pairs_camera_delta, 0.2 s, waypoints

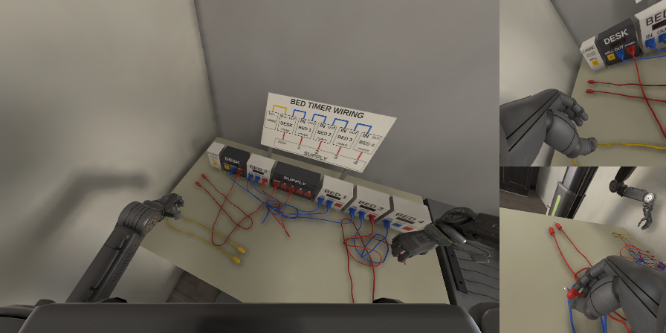R 519 309 570, 2 74 67, -99 10 -8, 8, tips 15 27 104, 20 48 106, 4 48 106, -10 41 101, -23 41 92. L -260 162 624, 14 61 78, 17 76 -63, 28, tips 13 -19 104, 17 -60 105, 3 -59 105, -11 -60 102, -23 -62 91. Base. Head 0 50. Camera 705, 0 -64 -77

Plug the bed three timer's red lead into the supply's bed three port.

R: position x=+1 y=+0 z=+1 rotation rx=+0.0 ry=-0.1 rz=+0.0 grip=-8 thumb thumb_x=+2 thumb_y=+29 thumb_z=-14 index index_x=-4 index_y=-19 index_z=-9 middle middle_x=+0 middle_y=-9 middle_z=-5 ring ring_x=+0 ring_y=-3 ring_z=-1 little little_x=+0 little_y=+1 little_z=+0 | L: position x=+1 y=+0 z=+0 grip=-1 thumb thumb_x=+0 thumb_y=+0 thumb_z=+0 index index_x=+0 index_y=+0 index_z=+0 middle middle_x=+0 middle_y=+0 middle_z=-1 | base forward=-11 left=+20 turn_left=+0.0 | head pan=-0.1 tilt=+0.0
